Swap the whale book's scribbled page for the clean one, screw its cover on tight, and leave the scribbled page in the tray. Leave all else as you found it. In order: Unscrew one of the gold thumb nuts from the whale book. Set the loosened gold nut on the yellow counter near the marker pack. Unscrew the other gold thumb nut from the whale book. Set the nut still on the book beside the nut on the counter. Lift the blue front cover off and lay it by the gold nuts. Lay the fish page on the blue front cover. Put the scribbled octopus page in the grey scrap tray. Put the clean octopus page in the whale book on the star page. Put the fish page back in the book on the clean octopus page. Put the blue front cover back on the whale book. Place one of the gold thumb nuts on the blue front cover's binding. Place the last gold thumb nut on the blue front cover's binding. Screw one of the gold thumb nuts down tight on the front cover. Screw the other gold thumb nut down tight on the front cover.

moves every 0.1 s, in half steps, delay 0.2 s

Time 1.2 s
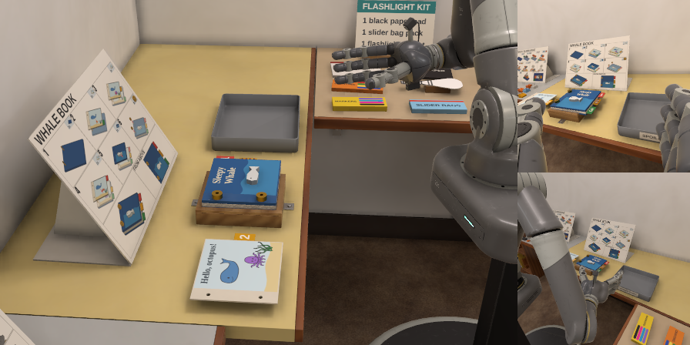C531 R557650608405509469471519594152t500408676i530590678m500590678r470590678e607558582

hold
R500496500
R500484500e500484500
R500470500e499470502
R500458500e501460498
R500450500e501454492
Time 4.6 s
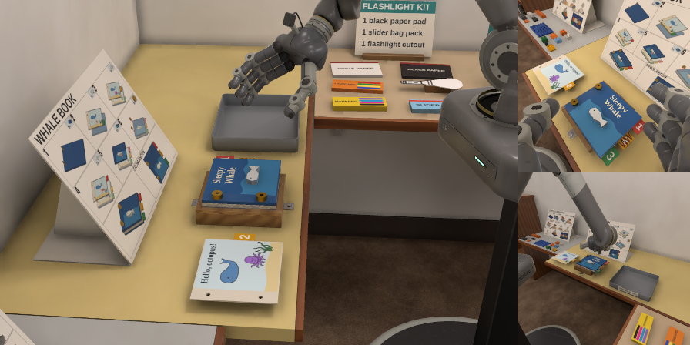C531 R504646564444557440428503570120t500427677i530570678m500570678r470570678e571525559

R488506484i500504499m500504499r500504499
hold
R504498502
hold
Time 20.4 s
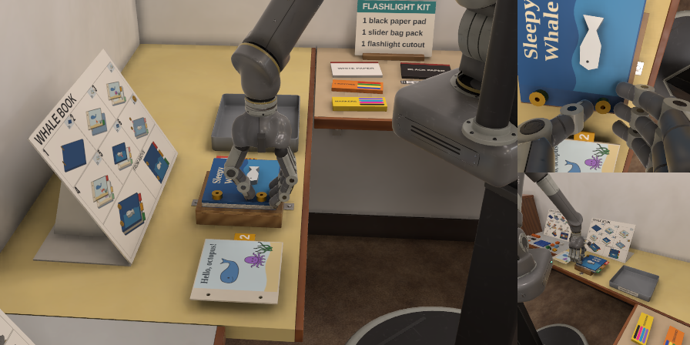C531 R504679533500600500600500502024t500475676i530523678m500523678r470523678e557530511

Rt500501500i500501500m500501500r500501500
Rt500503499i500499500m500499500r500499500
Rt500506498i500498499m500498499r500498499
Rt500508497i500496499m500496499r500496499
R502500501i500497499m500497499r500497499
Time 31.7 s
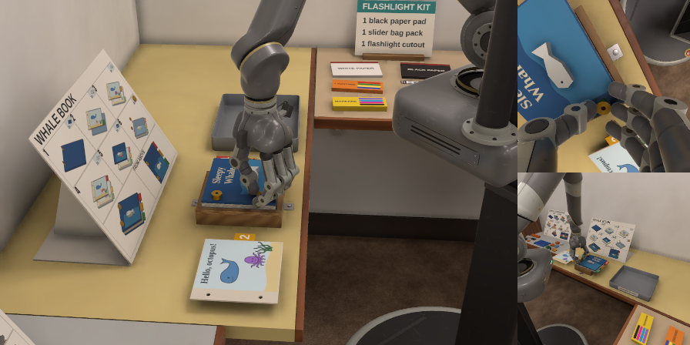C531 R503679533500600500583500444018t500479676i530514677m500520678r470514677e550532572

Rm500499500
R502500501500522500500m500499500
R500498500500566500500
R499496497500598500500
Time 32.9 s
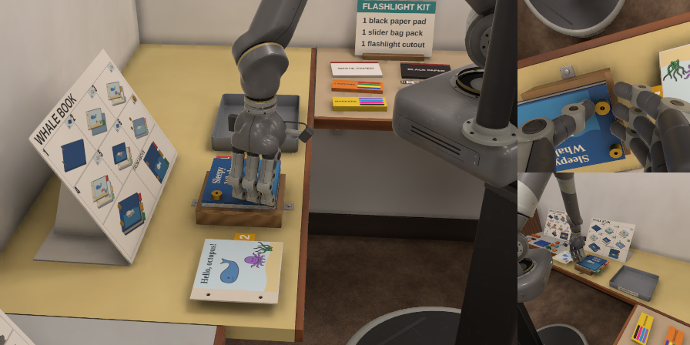C531 R503679533500600500453500412022t500476676i530522678m500522678r470521677e552527557

R499500502500614500500
R499500502500612500500
R500498500500612500500
R502498501500612500500
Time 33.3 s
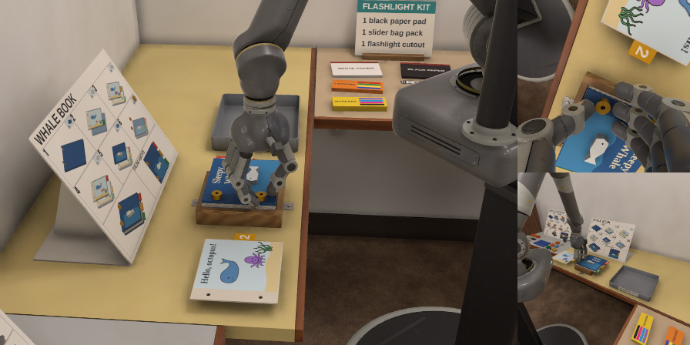C531 R503679533500600500402500480024t500475676i530522678m500523678r470523678e553525549

R502500501500612500500
R502500501500612500500
R502500501501612498500
R502500501501612498500
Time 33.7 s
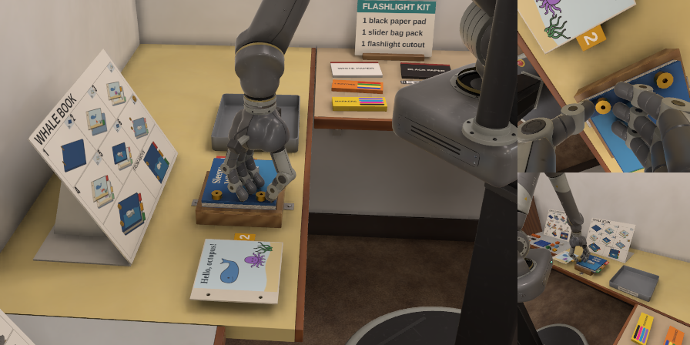C531 R503679533500600500422500563024t500475676i530522678m500523678r470523678e554525540

R502500501502612501500
R502500501502612501500
R503500499500612500500
R501502498500612500500
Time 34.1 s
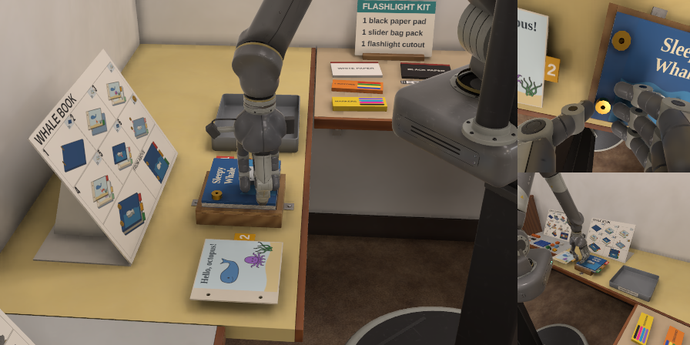C531 R503679534500600500499500600024t500475676i530522678m500523678r470523678e555525531

R500502500502612501500
R503502499502612501500t500505500i500496500m500496500r500494499
R503502499500612500500
R500502500500596500500m500496500
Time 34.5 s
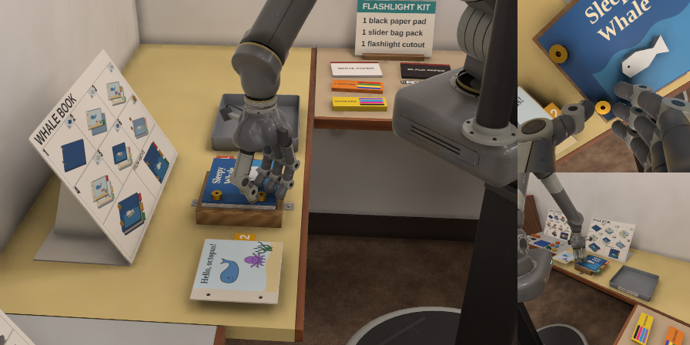C531 R503679533500600500577500564024t500475676i530522678m500523678r470523678e556527521

R500502500500552500500t500501499i500501500m500501500r500501500
R502500501500516500500t500503499i500501500m500500499r500500499
Rt500506497i500499499m500498499r500499499
Rt500507497m500497499r500497499
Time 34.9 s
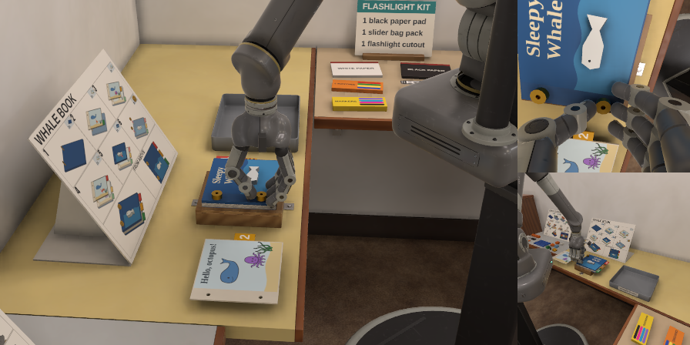C531 R503679533500600500600500502019t500478676i530519678m500520678r470519678e557530512

Rt500507497i500497499m500496499
R502500501501484498500t500506498r500498500
R502500501501440498500
R501500503500402500500t500505499
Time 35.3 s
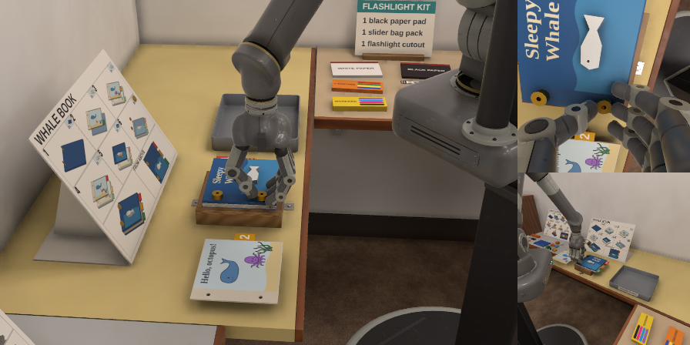C531 R503679533500600500600500502016t500480675i530518677m500520677r470517677e557530512

R501500503500388500500
R501500503500386500500
R500500500498386499500t500504499
R499500502498386499500
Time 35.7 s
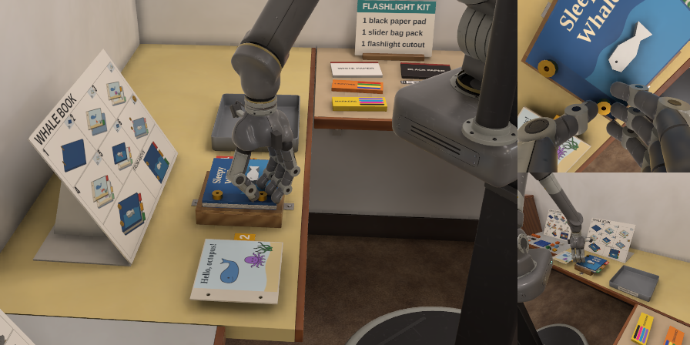C531 R503679533500600501572499569016t500480675i530517676m500519677r470516677e556527522

R499500502500386500500
R499500502500386500500
R499502502500388500500
R497502501498388499500
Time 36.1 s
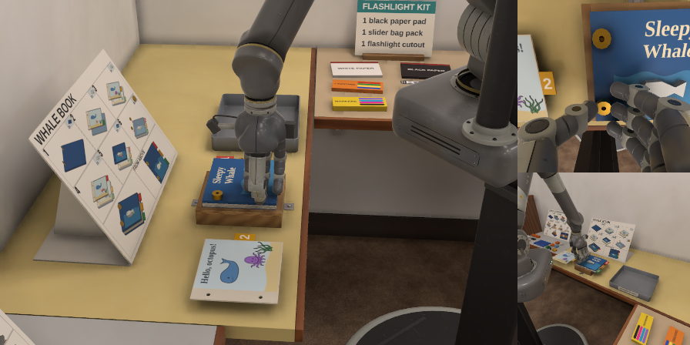C531 R503679533500600500503500600016t500480675i530517676m500519677r470516677e555526530

R497500501498386499500
R497500501500388500500
R498502499500388500500
R498502499500388500500t500503500i500501501r500501501
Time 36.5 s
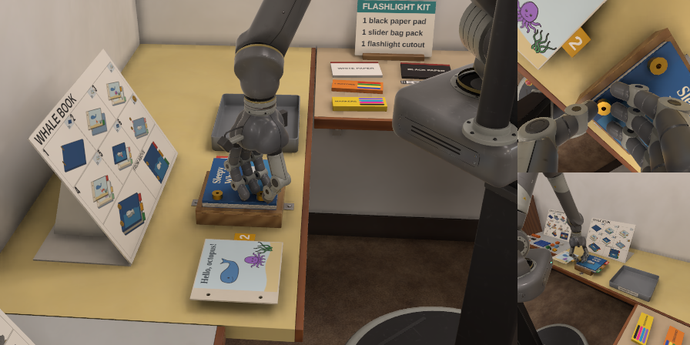C531 R503679533500600500418500557016t500480675i530517676m500519677r470516677e553525541

R498500499498386499500t500502500m500497500
R498502499498388499500
R498502499500388500500t500503499m500498500
R499502497500388500500
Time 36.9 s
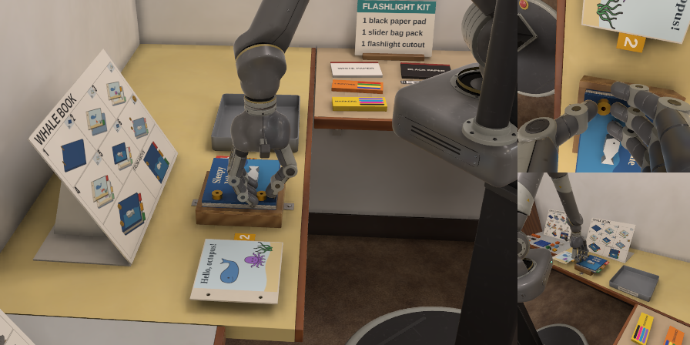C531 R503679533500600500401500484016t500480676i530518677m500519677r470516677e553526548

R499502497498388499500m500498499
R499502497498386499500
R499502497500386500500
R501502498500388500500
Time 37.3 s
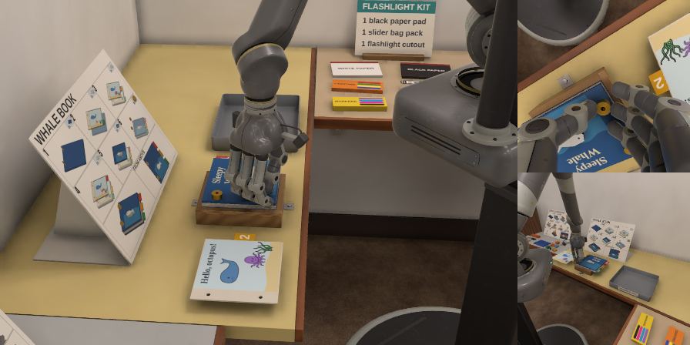C531 R503679533501600500459501409016t500479676i530518677m500519678r470517678e551528559

R501502498498390499500
R501502498498392499500t500502499m500499500
R501502498500394500500t500501500
R503502499500402500500t500499500i500501500m500501500r500501500
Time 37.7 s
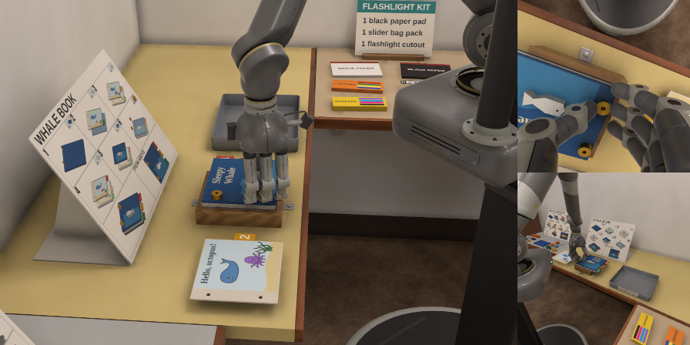C531 R503679533500600500533500406016t500479676i530518677m500519678r470517678e551529566

R501502498498440499500t500497500i500503500m500502500r500503500
R501502498498480499500t500497500m500503500
Rr500503500
Rm500501500
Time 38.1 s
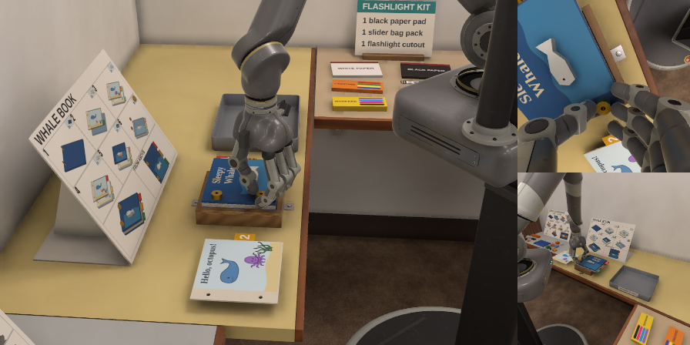C531 R503679533500600500585500447019t500478676i530519677m500520678r470518678e550532572

R502500501500508500500
R502500501500546500500
R501498498500588500500
R499496497500606500500
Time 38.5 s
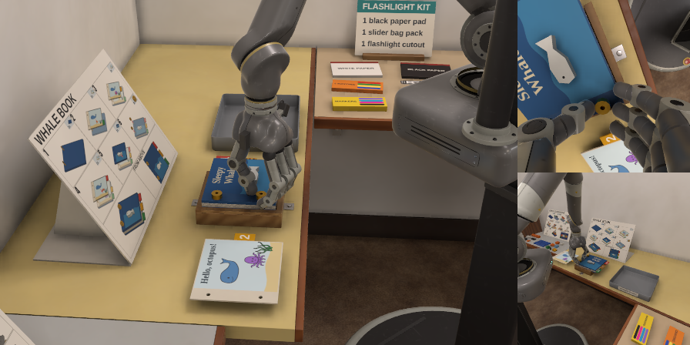C531 R503679533500600500585500447023t500476676i530521677m500522678r470520678e550532572

R498496499500608500500
R500498500500608500500
R500500500500612500500i500501500r500502500
R498500499500612500500
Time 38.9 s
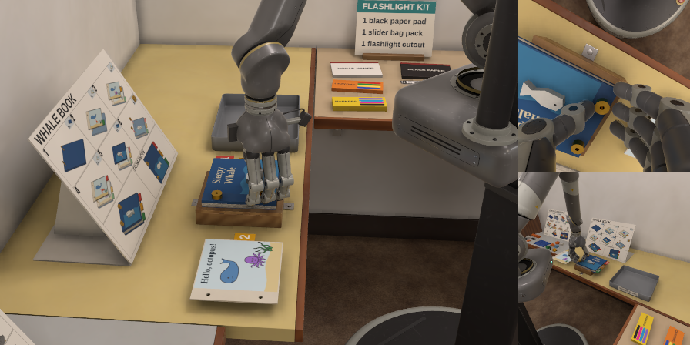C531 R503679533500600500525500403023t500475676i530521677m500522678r470520678e551529565

R497500501500612500500
R499500502500612500500
R499500502500612500500
R499498502500612500500m500501500
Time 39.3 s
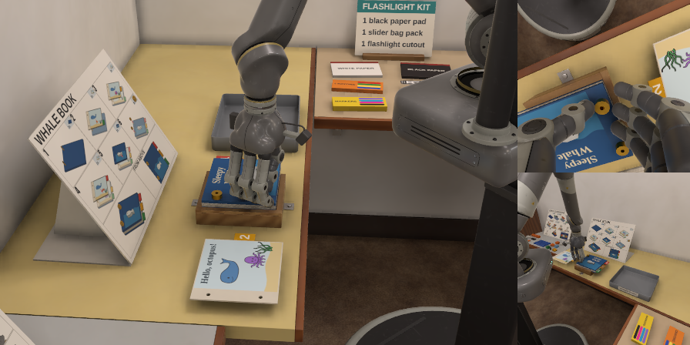C531 R503679533500600500442500419023t500475676i530522678m500522678r470522678e552527557

R500498500500614500500i500501500
R502500501500614500500
R502500501500612500500
R501500503500612500500
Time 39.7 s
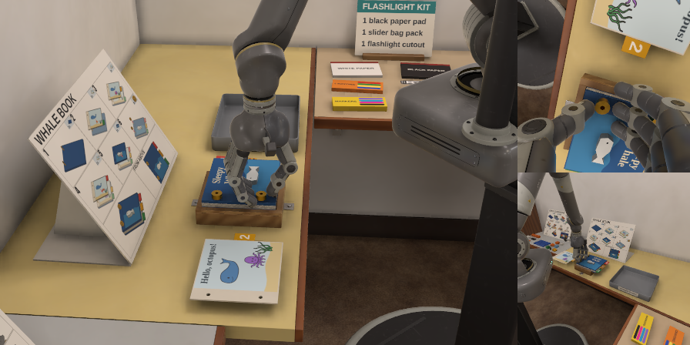C531 R503678533500600500400500505024t500476676i530522678m500523678r470522678e553525546

R501500503500612500500
R502500501500612500500
R502500501500610500500
R502500501500612500500
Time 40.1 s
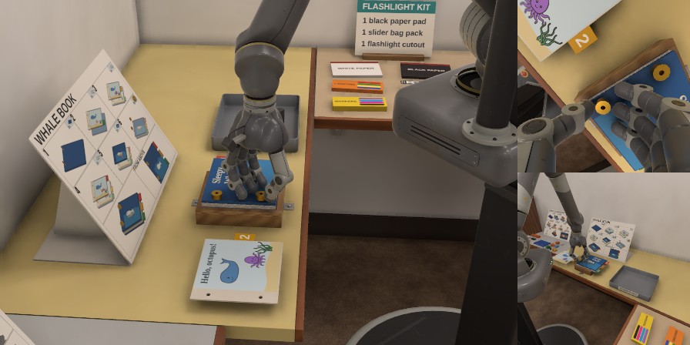C531 R503678534500600500432500573024t500476676i530523678m500523678r470522678e554525540

R502500501503612499500
R503500499503612499500
R501500498500612500500
R500502500500612500500
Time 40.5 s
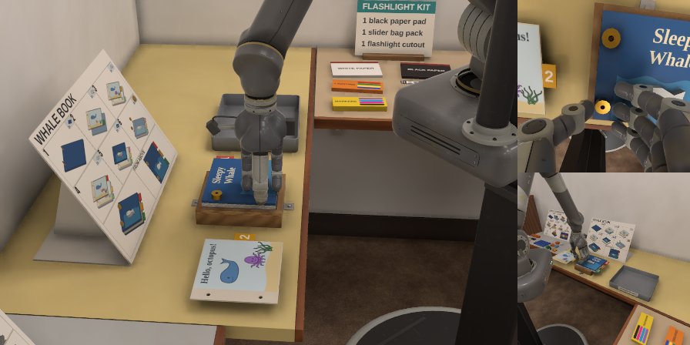C531 R503678534500600500512500599024t500476676i530523678m500523678r470522678e555525530

R502502501502612501500t500502500i500499500m500498500r500498500
R501502498502612501500t500505500i500496500m500496500r500496500
R501502498500608500500m500496500r500496500
R500500500500572500500t500499500i500496500m500496500r500497500
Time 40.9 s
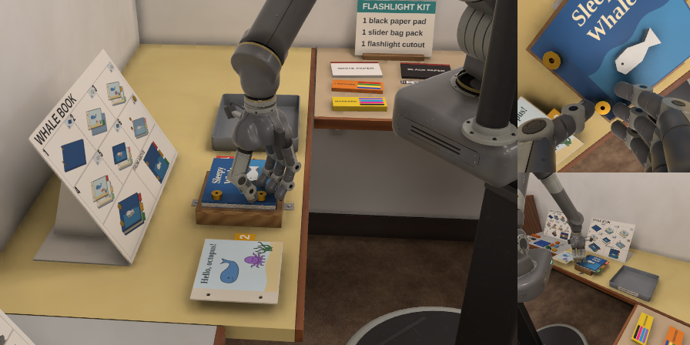C531 R504679533500600500590500544022t500476676i530522678m500522678r470522678e557528517

R502500501502528501500t500502499i500501500m500500499r500501500
Rt500505498i500500499m500499499r500499500
Rt500509497i500499499m500498499r500498499
Rm500497499
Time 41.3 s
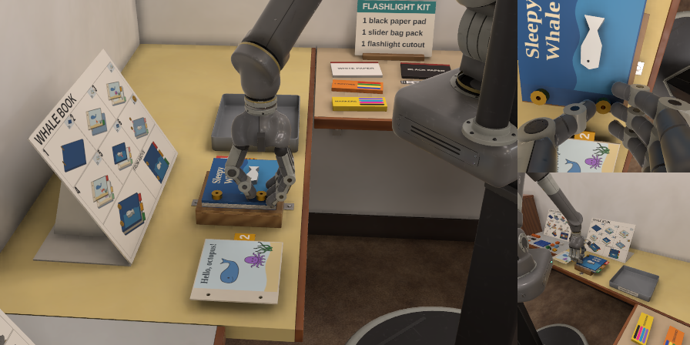C531 R504679533500600500600500501019t500477676i530519678m500520678r470519678e557529513

Ri500498500m500496499r500497499
R502500501498480499500m500495499
R502500501498436499500
R501500503500400500500t500507498i500499500
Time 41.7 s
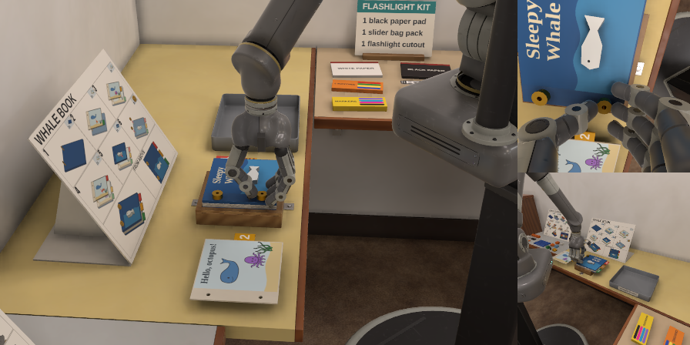C531 R503679533500600500600500502016t500480675i530518677m500520678r470517677e557529513

R501500503500388500500m500494499
R500500500500388500500i500499500r500499500
R499502502500386500500m500494498
R499502502500388500500i500499500m500493498
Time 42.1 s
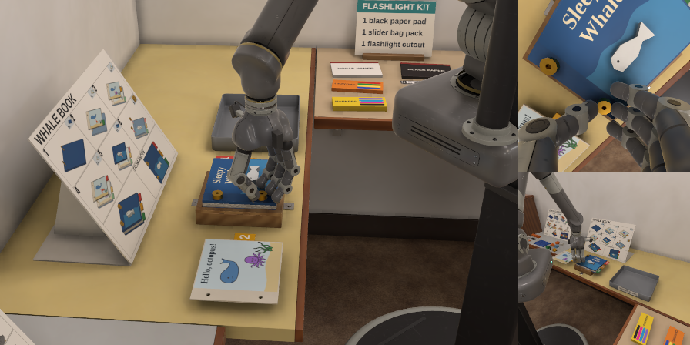C531 R503679533500600500570500571015t500481675i530517677m500520678r470516677e556526524

R499500502500388500500
R499500502500388500500t500505498
R497502501500388500500t500505499m500494498
R497502501498386499500t500504499i500501500
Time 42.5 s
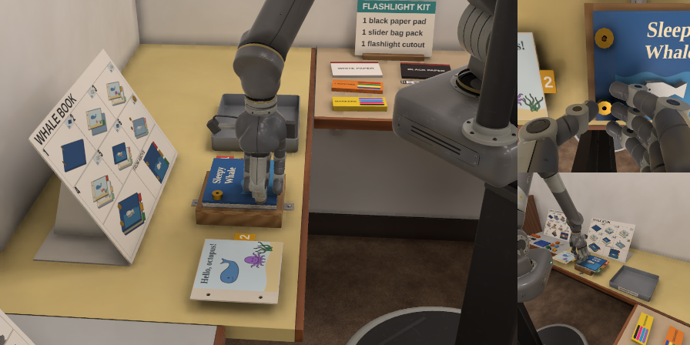C531 R504679533500600500501500600015t500481675i530516677m500520678r470515677e555525531

R496500500498386499500r500501500
R496502500500388500500
R496502498500388500500
R498502499500388500500
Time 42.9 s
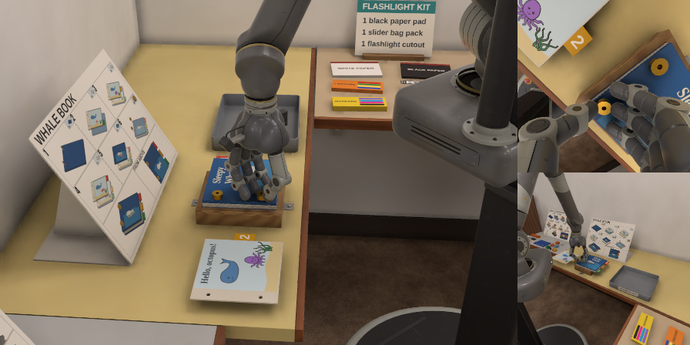C531 R503679533500600500423500564015t500480676i530516677m500519678r470515677e554525540

R498502499498388499500
R498502499498388499500
R498502499500388500500
R499502497500388500500
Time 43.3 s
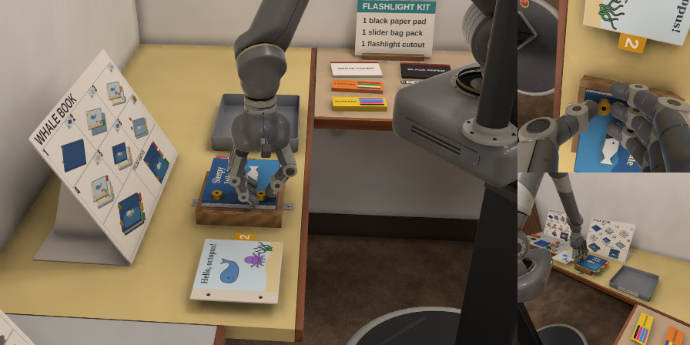C531 R503679533500600500404500471015t500480676i530517677m500519678r470516677e552526551

R499502497500386500500
R499502497498386499500
R500502496498388499500
R501502498500388500500t500506498
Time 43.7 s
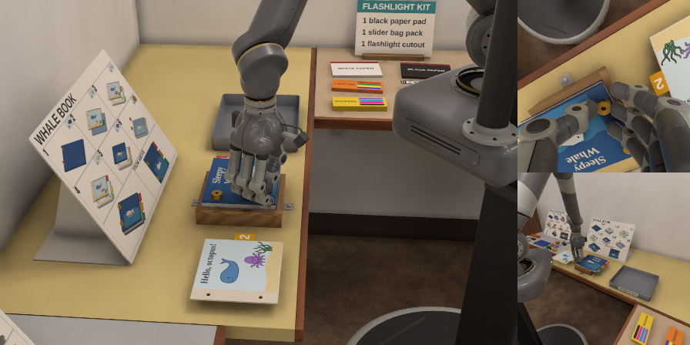C531 R503679533500600501461501408015t500480676i530517677m500519678r470516677e552528560

R501502498500390500500
R501502498498392499500t500504499m500497499
R503502499498392499500t500501500m500499500
R503502499500404500500t500499500i500501500m500501500r500501500
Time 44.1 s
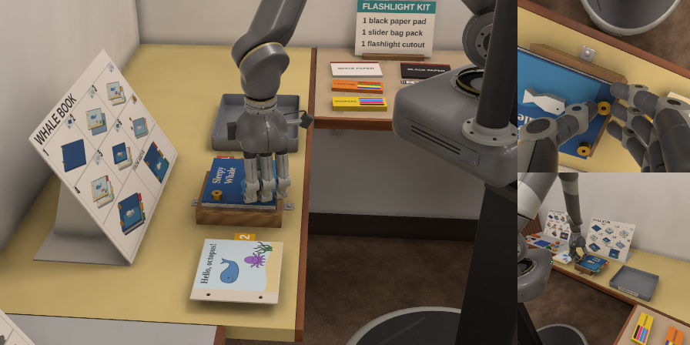C531 R503679533500600501535501406015t500480676i530517677m500519678r470516677e551530566

R503502499500444500500t500497500i500503500m500502500r500503500
Rt500497500m500503500r500504500
R501502498r500503500
R501502498m500501500
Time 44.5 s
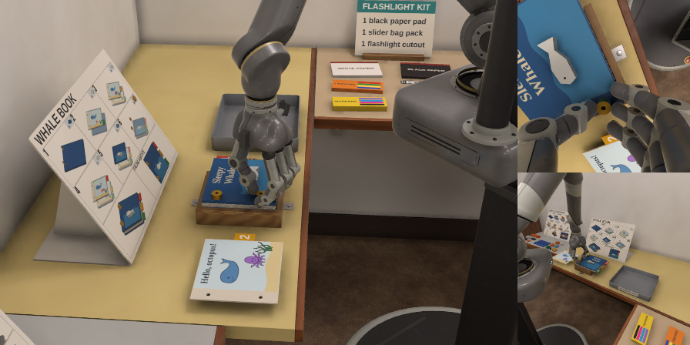C531 R503679533500600500585500448018t500478676i530518677m500520678r470517677e551532573

hold
hold
R500498500500528500500
R500496500500572500500t500500499
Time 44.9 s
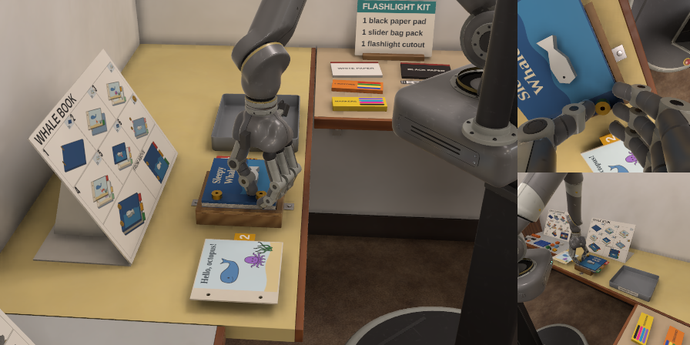C531 R503679533500600500586500448023t500476676i530520677m500522678r470519677e550532573

R500496500500600500500
R501498498500608500500
R498500499500610500500r500501500
R498500499500612500500t500499501i500501501r500502501
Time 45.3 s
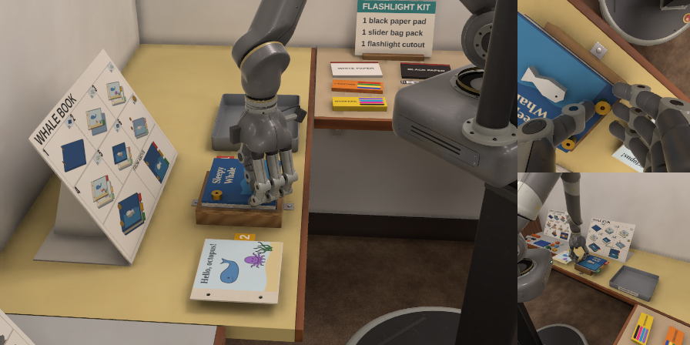C531 R503678533500600500543500410023t500476675i530520677m500522678r470519677e551530569

R500498500500610500500
R500498500500610500500i500502501
R499500502500610500500r500501500e504490456
R499500502500610500500r500501500
